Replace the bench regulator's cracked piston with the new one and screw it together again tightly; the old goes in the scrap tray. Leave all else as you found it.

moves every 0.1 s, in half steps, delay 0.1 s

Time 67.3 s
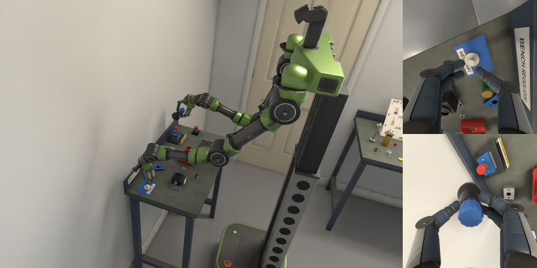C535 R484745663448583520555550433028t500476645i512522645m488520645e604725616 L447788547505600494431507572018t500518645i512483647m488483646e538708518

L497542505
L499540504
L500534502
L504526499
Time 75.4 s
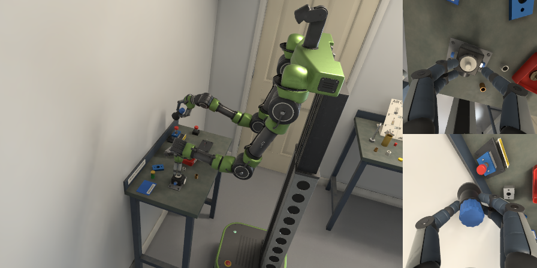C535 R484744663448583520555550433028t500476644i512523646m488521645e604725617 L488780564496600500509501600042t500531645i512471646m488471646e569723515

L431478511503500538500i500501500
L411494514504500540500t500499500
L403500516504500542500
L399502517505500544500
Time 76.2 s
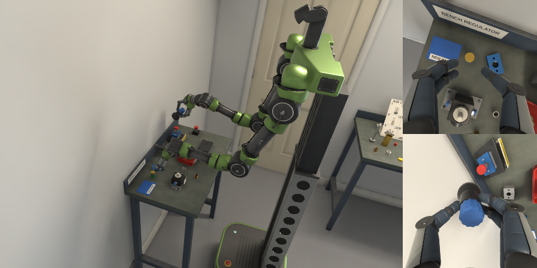C535 R484745663448583520555550433028t500476644i512523646m488521645e604724617 L459778569452587504509500600041t500529645i512472647m488472647e565721516

L472526505503500528500
L492520500
L500510498
L502502500501500504500
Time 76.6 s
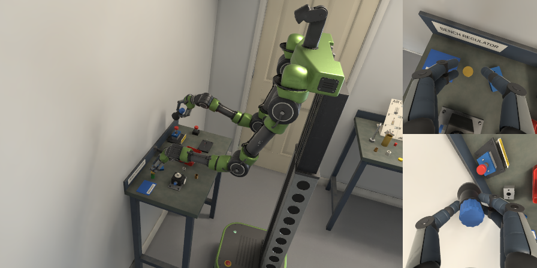C535 R484745663448583520555550433028t500476644i512523646m488521645e604724616 L453782570440579505509500600041t500529645i512472647m488472647e564721517

L502500500
hold
hold
L502522500t500501500i500499500m500499500
L501544498500502500500
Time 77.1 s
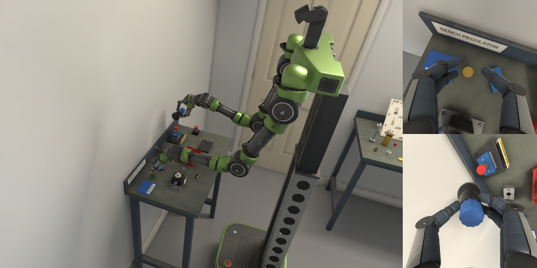C535 R484745663448583520555550433028t500476644i512523646m488521645e604724616 L453782570439579505509500600041t500529645i512472647m488472647e565721517

L501562498
L501564498
L502564500
L502556500
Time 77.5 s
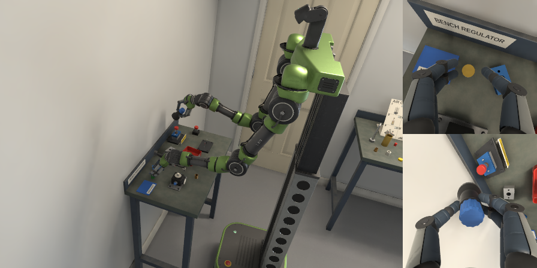C535 R484745663448583520555550433028t500476644i512523646m488521645e604724616 L453792570439579506510500599042t500530645i512471647m488471647e561720518

L502538500
hold
hold
hold
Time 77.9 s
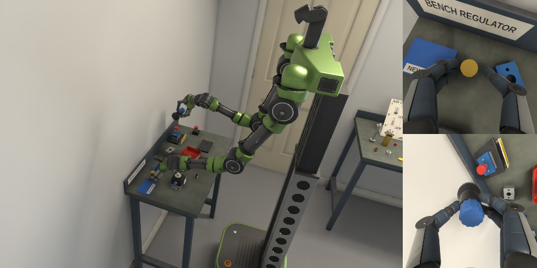C535 R484745663448583520555550433028t500476644i512523646m488521645e604724616 L453799570439579506510500600042t500530645i512471647m488471647e559719519

hold
Lt500492500i500509500m500509500
Lt500488500i500512500m500512500
Lt500488500i500512500m500512500
Lt500491500i500508500m500508500
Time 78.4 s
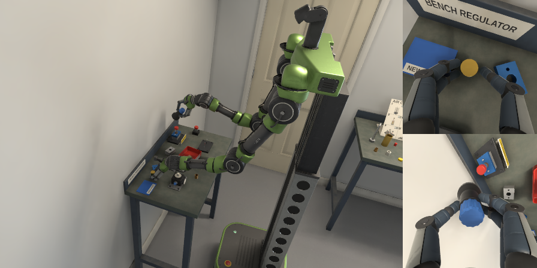C535 R484745663448583520555550433028t500476644i512523646m488521645e604724616 L453799570439579506510500600030t500524646i512477647m488477647e559719519

Lt500496499i500504499m500504499
Lt500492497i500506498m500507498
Lt500489495i500509496m500510496
hold
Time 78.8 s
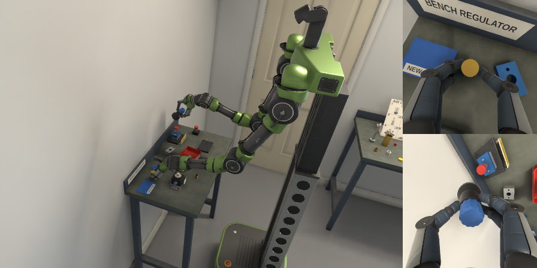C535 R484745663448583520555550433028t500476644i512523646m488521645e604724616 L453799570439579506510500600016t500517645i512484646m488483647e559719519

L502486500t500490496i500509497
L502462500
L502430500
L504402499
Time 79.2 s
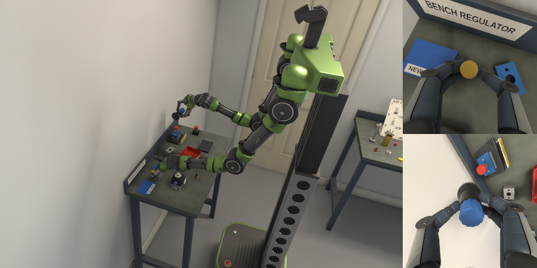C535 R484745663448583520555550433028t500476644i512523646m488521645e604724616 L453797570439579506510500599014t500516644i512484646m488484646e560719519

L516388496
L533390494500500498500
L561414489499498496500
L585448485499498494500
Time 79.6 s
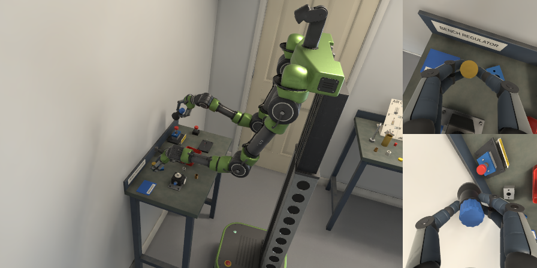C535 R484745663448583520555550433028t500476644i512523646m488521645e604725616 L455780570439579506510500599014t500516644i512484646m488484646e567722516

L602476481498498492500
L608492479496500493500
L610498479496500493500
L611500481496500493500
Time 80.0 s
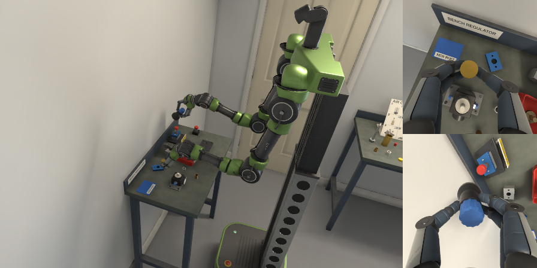C535 R484745663448583520555550433028t500476644i512523646m488521645e604724616 L470773567442581505509501600014t500516644i512484646m488484646e580726511

L597508484498500492500
L575522487499500494500
L549528492499500496500
L525522494
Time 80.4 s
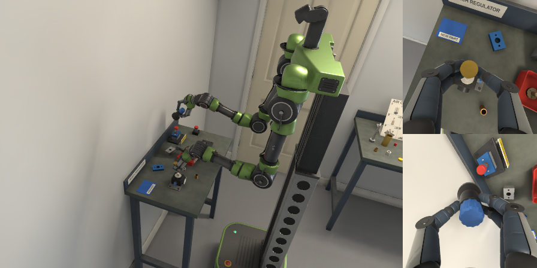C535 R484744663448583520555550433028t500476644i512523646m488521645e604724617 L487775564445584503510502600014t500516644i512484646m488484646e593727505

hold
hold
hold
hold
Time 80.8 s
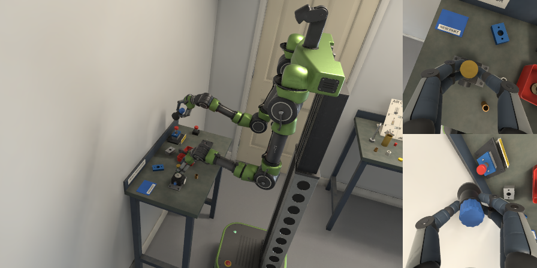C535 R484745663448583520555550433028t500476644i512523646m488521645e604724617 L490778564446584503509503600014t500516644i512484646m488484646e595727504

L502506500
L502512500502500500500
L502518500
L502520500
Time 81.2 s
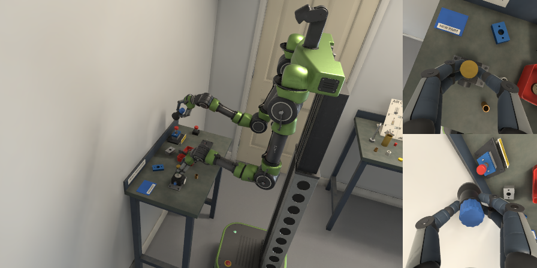C535 R484745663448583520555550433028t500476644i512523646m488521645e604724617 L490779564446584503509502600014t500516644i512484646m488484646e595727504

L502524500
L502526500
L504522499
hold
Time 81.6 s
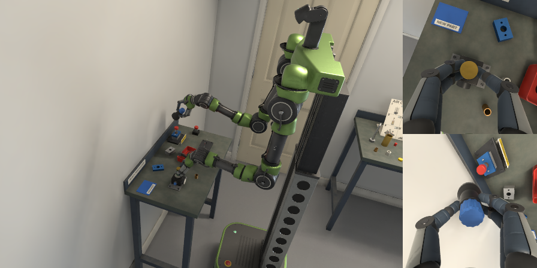C535 R484745663448583520555550433028t500476644i512523646m488521645e604724617 L490783564446584503509502600014t500516644i512484646m488484646e595727504

hold
hold
R503500481500496498500 Lt500493498i500506498m500507498
R504502460500490494500 L502498500t500498499i500502499m500502499
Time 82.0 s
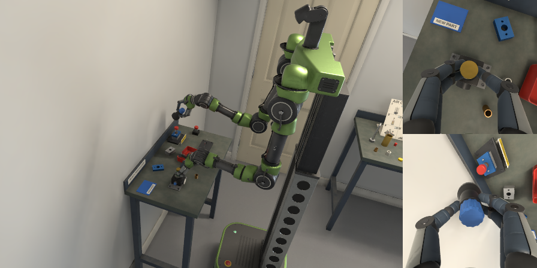C535 R484745663448583520555550433028t500476644i512523646m488521645e604724617 L490784564446584504509502600014t500516644i512484646m488484646e595727504

R504504427501480487500 Lt500501500i500499500m500499500
R506506402501474481500 L502492500t500502500i500498500m500498500
R507506379502468477500 L501472498t500503500i500497500m500497500
R508508368502466475500 L501446498t500504500i500496500m500496500
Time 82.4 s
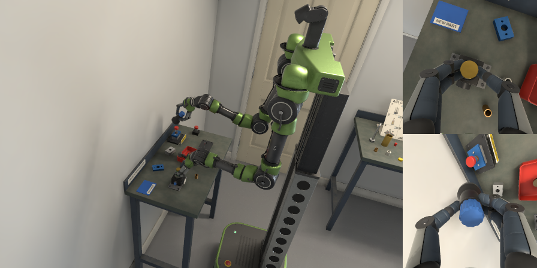C535 R484746650452587515565546440028t500476644i512523646m488521645e605725615 L490784564446584503509502600018t500518645i512482646m488482646e595727504

R507510364501464473500 L501420496t500510500i500491500m500490500
R507510364501464473500 L500408490500498500500i500491500
R507510364501464473500 L490418459502494501500
R507510364500464473500 L481438424503490503500
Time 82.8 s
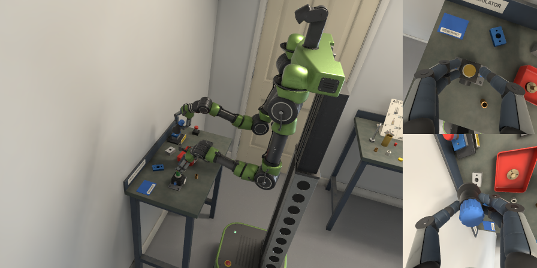C535 R486748627464593508583535456028t500476644i512523646m488521645e604725612 L490771563446584504509502600036t500527645i512474646m488474646e595727504

R507510362500464473500 L473462393506486507500
R507510362501464473500 L472476379506484507500t500501500
R507510362501464473500 L470486373506484509500
R507512364501464473500 L470490373506484507500
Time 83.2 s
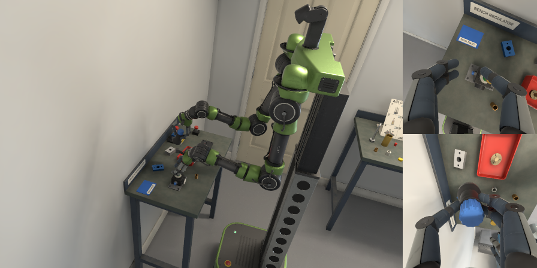C535 R487750604479598503595521475028t500476644i512523646m488521645e599723608 L485764545444583502501498600039t500528645i512472646m488472646e599727503

R507510364500464473500 L470490373506484509500
R507510364500464473500 L470490373506482507500
R507510364500464473500 L470490373506482507500
R507516370502464475500 L471490375506482507500
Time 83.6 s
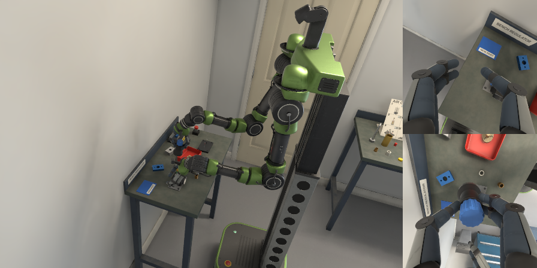C535 R488752580494600500600506496028t500476644i512523646m488521645e591720602 L480763524440580500492494599039t500529645i512472646m488472646e601726504

R507532395501472479500 L472492381504484507500
R504548427500480485500 L475492391504486507500
R505560462 L481492414503488505500
R503564487 L487494439503492503500
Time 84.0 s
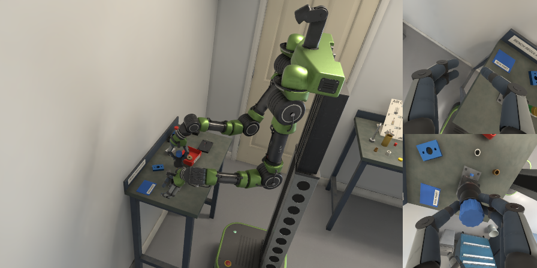C535 R489759563506600502599494512028t500476644i512523646m488521645e583716595 L475762503437578498484490598039t500529645i512472646m488472646e598727506

R504562499 L494494467500494502500
R503560503 L499496486
R503554503
R502548501
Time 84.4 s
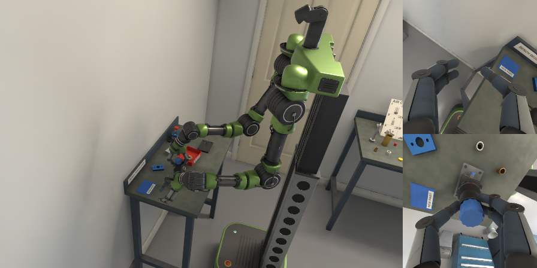C535 R489769562507600501599493513028t500476644i512523646m488521645e583716595 L473761497436577496481489597039t500529645i512472646m488472646e595727505

R502538501
R502528501
R502516501
hold
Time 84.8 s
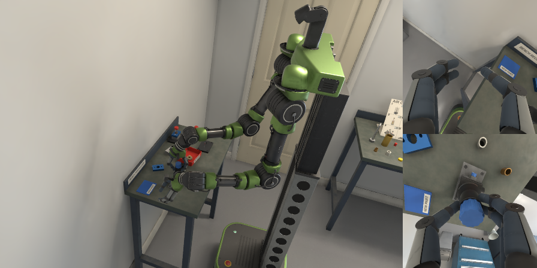C535 R489776562507600501599493513028t500476644i512523646m488521645e583716595 L473761497436577496480489597039t500529645i512472646m488472646e595727505

hold
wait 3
L503498503
R503498503
hold
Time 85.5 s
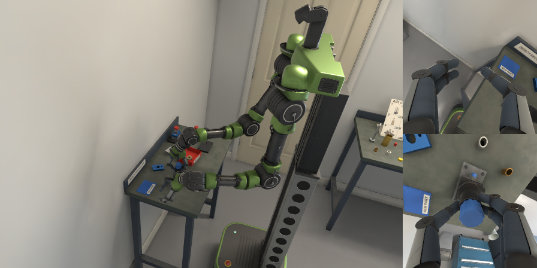C535 R489777562507600501599493513028t500476644i512523646m488521645e583716595 L473761497436577496480489597039t500529645i512472646m488472646e595727505

hold
hold
R502498501500514500500
R502500501500536500500
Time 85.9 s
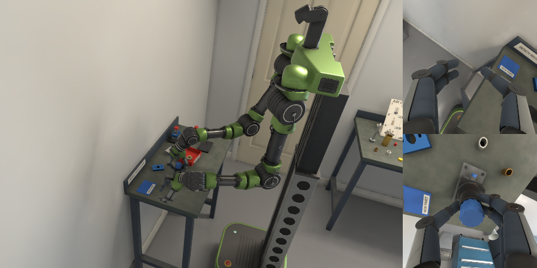C535 R489777562507600501599493513028t500476644i512523646m488521645e583716595 L473761498436577496480489597039t500529645i512472646m488472646e595727505

R502500501500572500500
R502498501498606500500
R503498503498628500500
R503498503500638500500
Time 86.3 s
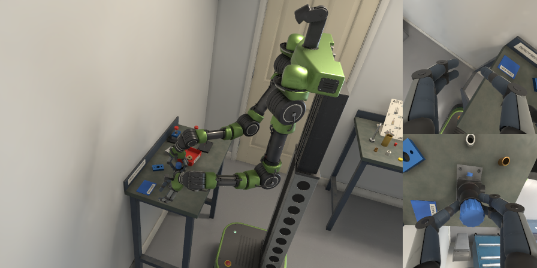C535 R489777563507600499598493479028t500476644i512523646m488521645e582715593 L473761498436577496480489597039t500529645i512472646m488472646e595727505

R505498503500640500500
R505498503500640500500
R505498503500640500500
R504498501500640500500
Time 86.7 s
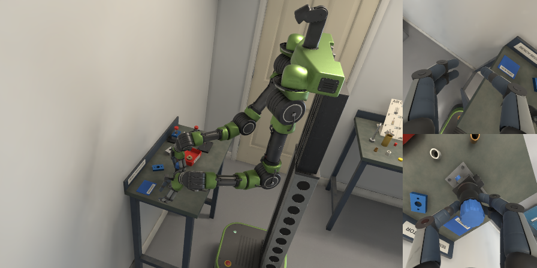C535 R489777563503600493552493415028t500476644i512523646m488521645e574709588 L473761498436577496480489597039t500529645i512472646m488472646e595727505

R506498500500640498500
R506498500500640498500
R506498500500640498500
R506498499500640498500
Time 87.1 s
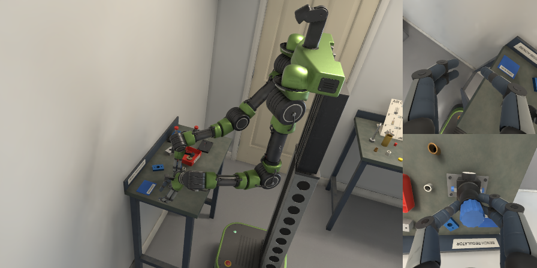C535 R489777563497600493474493404028t500476644i512523646m488521645e563699584 L473761498436577496481489597039t500529645i512472646m488472646e595727505

R506498499498640499500
R506498499498640499500 L502498501
R505498497496640499500
R505498497496642501500
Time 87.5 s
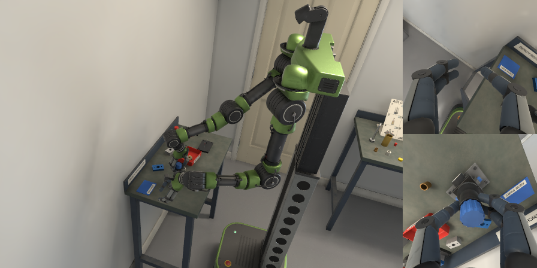C535 R489777563493600498412493453028t500476644i512523646m488521645e554690585 L473761498436577496480489597039t500529645i512472646m488472646e595727505

R503498497496642501500
R503498497496640501500
R503498495496640501500
R501498496496640501500
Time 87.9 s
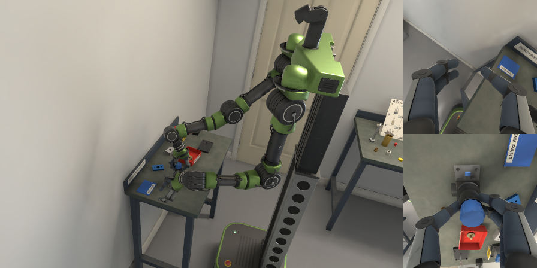C535 R490777563493600504406492532028t500476644i512523646m488521645e557695591 L473761498436577496480489597039t500529645i512472646m488472646e595727505

R501496496496640501500
R500496498497640503500
R500496498499640502500
R500496498499640502500
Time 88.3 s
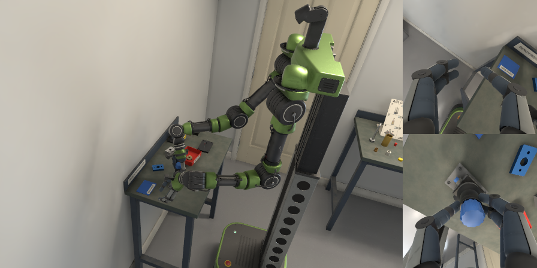C535 R490777563497600507459492591028t500477644i512523646m488521646e567706596 L473761498436577496480489597039t500529645i512472646m488472646e595727505

R500496498499640502500
R500496500499640502500
R500496500499638502500
R500496500499632502500
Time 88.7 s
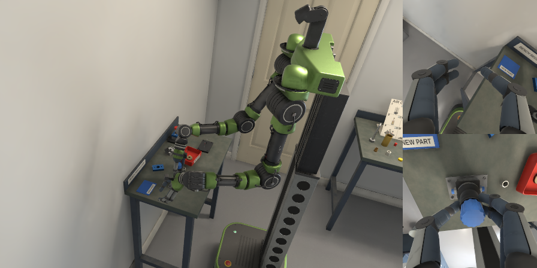C535 R489777562503600507539492592028t500477644i512523646m488521646e578714598 L473761498436577496480489597039t500529645i512472646m488472646e595727505

R500496500499594502500
hold
hold
hold
